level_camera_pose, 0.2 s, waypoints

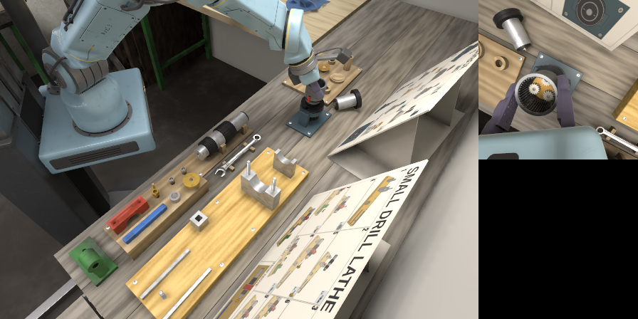R 195 509 624, 52 86 -3, -6 0 -100, 51. Base. Camera 636, -2 78 62, 100 2 0
R549627406552586497494500400051 B500500500

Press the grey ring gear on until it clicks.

R549629406552585497494500400041
